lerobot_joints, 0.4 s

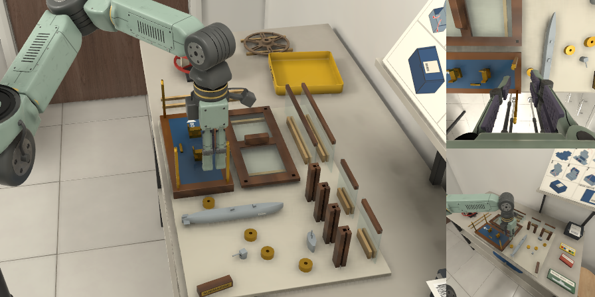R joints -66 110 75 118 66 93 -54, 627 17 121, 0 1 -100, -2 -100 -1, 37. Torso joints 565. Base. Camera 458 -913 891, 16 76 -62, 98 -20 0
{"j1.pos": -65.7, "j2.pos": 110.0, "j3.pos": 75.5, "j4.pos": 117.6, "j5.pos": 65.9, "j6.pos": 93.0, "j7.pos": -53.9, "grip.pos": 31, "t1.pos": 564.9, "forward.pos": 0.0, "left.pos": 0.0, "turn_left.pos": 0.0}

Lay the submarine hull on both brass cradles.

{"j1.pos": -52.9, "j2.pos": 109.7, "j3.pos": 83.2, "j4.pos": 115.3, "j5.pos": 69.4, "j6.pos": 87.5, "j7.pos": -62.1, "grip.pos": 31, "t1.pos": 565.1, "forward.pos": 0.0, "left.pos": 0.0, "turn_left.pos": 0.0}
